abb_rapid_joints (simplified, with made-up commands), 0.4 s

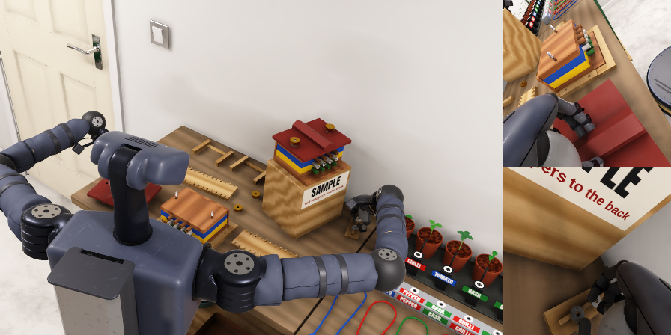R joints 89 69 -96 72 111 -50 -33, 603 -465 30, 0 0 -100, 88 47 0, 11, tips 17 28 106, 18 66 108, 7 44 74, -10 40 66, -21 39 60. L joints 77 58 -75 88 118 -81 -72, 506 263 50, 0 0 -100, 15 99 0, 30, tips 15 -24 124, 23 -69 125, 7 -70 125, -10 -40 62, -21 -39 57. Torso joints 617. Base. Camera -672 -394 1153, 78 17 -61, 26 -96 7
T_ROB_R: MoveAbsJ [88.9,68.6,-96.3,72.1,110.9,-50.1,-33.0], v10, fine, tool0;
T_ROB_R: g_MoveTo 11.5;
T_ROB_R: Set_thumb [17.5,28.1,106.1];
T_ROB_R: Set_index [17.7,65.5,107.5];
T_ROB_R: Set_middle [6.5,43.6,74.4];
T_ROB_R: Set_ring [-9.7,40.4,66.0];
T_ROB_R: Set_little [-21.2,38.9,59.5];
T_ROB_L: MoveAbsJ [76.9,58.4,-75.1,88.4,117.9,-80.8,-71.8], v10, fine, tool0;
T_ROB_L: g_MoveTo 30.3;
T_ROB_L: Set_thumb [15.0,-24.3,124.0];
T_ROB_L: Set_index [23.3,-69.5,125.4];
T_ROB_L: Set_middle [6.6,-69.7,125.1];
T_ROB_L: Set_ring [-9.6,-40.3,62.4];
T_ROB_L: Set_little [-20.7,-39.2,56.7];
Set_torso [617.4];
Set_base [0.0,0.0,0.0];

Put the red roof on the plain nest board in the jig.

T_ROB_R: MoveAbsJ [88.9,68.6,-96.3,72.1,111.0,-50.0,-33.1], v10, fine, tool0;
T_ROB_R: g_MoveTo 11.6;
T_ROB_R: Set_thumb [17.3,27.3,106.0];
T_ROB_R: Set_index [17.7,65.6,107.5];
T_ROB_R: Set_middle [6.5,43.7,74.7];
T_ROB_R: Set_ring [-9.8,40.4,66.5];
T_ROB_R: Set_little [-20.6,38.9,59.2];
T_ROB_L: MoveAbsJ [82.8,56.5,-71.6,89.9,119.6,-86.8,-64.8], v200, fine, tool0;
T_ROB_L: g_MoveTo 15.7;
T_ROB_L: Set_thumb [17.9,-50.9,115.5];
T_ROB_L: Set_index [21.8,-56.0,122.0];
T_ROB_L: Set_middle [5.8,-56.1,120.4];
T_ROB_L: Set_ring [-9.5,-40.3,58.2];
T_ROB_L: Set_little [-20.7,-39.7,53.7];
